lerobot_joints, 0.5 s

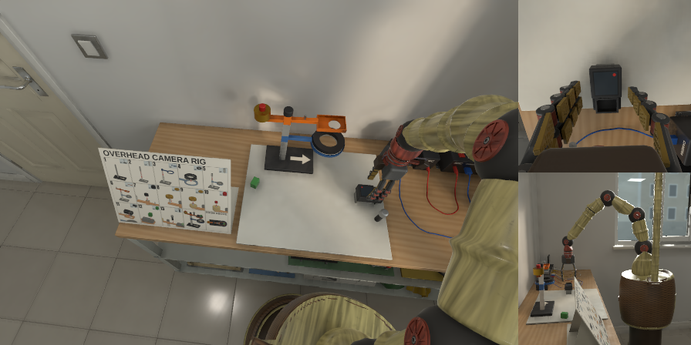R joints 0 13 36 92 0 39 -106, 574 -3 941, 0 0 -100, 96 26 0, 72. Torso joints 254. Camera 41 216 1730, 48 19 -86, 36 -93 0
{"j1.pos": 0.4, "j2.pos": 13.5, "j3.pos": 35.8, "j4.pos": 92.0, "j5.pos": 0.1, "j6.pos": 38.6, "j7.pos": -105.7, "grip.pos": 55, "t1.pos": 254.1}

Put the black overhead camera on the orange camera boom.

{"j1.pos": 0.3, "j2.pos": 13.7, "j3.pos": 35.7, "j4.pos": 91.8, "j5.pos": 0.1, "j6.pos": 38.6, "j7.pos": -105.5, "grip.pos": 55, "t1.pos": 254.0}
